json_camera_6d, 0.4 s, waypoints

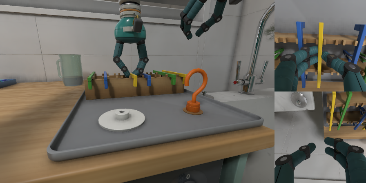R 167 -176 367, -9 53 84, -98 12 -18, 18, tips 0 -18 146, 12 17 147, -12 17 147. L -20 -57 383, -1 97 25, -97 5 -23, 3, tips 0 10 145, 12 -11 146, -12 -10 146. Base. Head 0 14. Camera 1000, 0 -97 -25
{"right": {"position": [0.167, -0.176, 0.367], "rotation": [0.194, 0.840, -0.506, -0.977, 0.116, -0.181], "gripper": 0.018, "thumb": [0.000, -0.018, 0.146], "index": [0.012, 0.017, 0.147], "middle": [-0.012, 0.017, 0.147]}, "left": {"position": [-0.020, -0.057, 0.383], "rotation": [0.238, 0.241, -0.941, -0.971, 0.052, -0.232], "gripper": 0.003, "thumb": [0.000, 0.010, 0.145], "index": [0.012, -0.011, 0.146], "middle": [-0.012, -0.010, 0.146]}, "base": [0.000, 0.000, 0.000], "head": [-0.001, 0.250]}

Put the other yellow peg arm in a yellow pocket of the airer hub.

{"right": {"position": [0.167, -0.176, 0.367], "rotation": [0.194, 0.840, -0.506, -0.977, 0.116, -0.181], "gripper": 0.018, "thumb": [0.000, -0.018, 0.145], "index": [0.012, 0.017, 0.147], "middle": [-0.012, 0.017, 0.147]}, "left": {"position": [-0.020, -0.073, 0.379], "rotation": [0.238, 0.241, -0.941, -0.971, 0.052, -0.232], "gripper": 0.000, "thumb": [0.000, 0.000, 0.140], "index": [0.012, -0.003, 0.143], "middle": [-0.012, -0.002, 0.143]}, "base": [0.000, 0.000, -0.001], "head": [0.006, 0.247]}
